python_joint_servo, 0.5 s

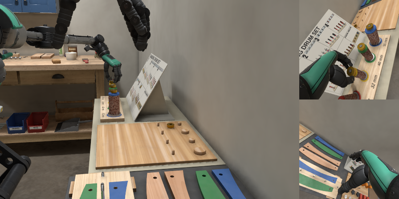R joints 108 88 -66 113 -91 91 -155, 417 -384 414, 0 0 -100, 100 0 0, 96, tips 15 -12 123, 21 106 124, 4 106 125, -13 107 122, -28 104 102. L joints 70 72 -65 27 122 -81 -88, 422 674 132, 0 0 -100, -80 60 0, 27, tips 11 -24 124, 23 -67 125, 6 -66 126, -10 -43 56, -22 -42 51. Torso joints 288. Base. Camera 439 -808 445, 12 95 -27, 99 -12 1
right.servo_j([1.882, 1.529, -1.149, 1.972, -1.583, 1.585, -2.704])
right.gripper.move(0.096)
right.move_thumb(0.015, -0.012, 0.123)
right.move_index(0.021, 0.106, 0.124)
right.move_middle(0.004, 0.106, 0.125)
right.move_ring(-0.013, 0.107, 0.122)
right.move_little(-0.028, 0.104, 0.102)
left.servo_j([1.230, 1.255, -1.137, 0.467, 2.133, -1.418, -1.537])
left.gripper.move(0.027)
left.move_thumb(0.011, -0.024, 0.124)
left.move_index(0.023, -0.067, 0.125)
left.move_middle(0.006, -0.066, 0.126)
left.move_ring(-0.010, -0.043, 0.056)
left.move_little(-0.022, -0.042, 0.051)
torso.move(0.288)
base.move(0.000, 0.000, 0.000)

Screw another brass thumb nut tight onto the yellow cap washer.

left.servo_j([1.189, 1.299, -1.132, 0.551, 2.159, -1.367, -1.477])
left.gripper.move(0.044)
left.move_thumb(0.015, -0.018, 0.124)
left.move_index(0.023, -0.076, 0.125)
left.move_middle(0.006, -0.075, 0.126)
left.move_ring(-0.010, -0.042, 0.061)
left.move_little(-0.021, -0.039, 0.057)
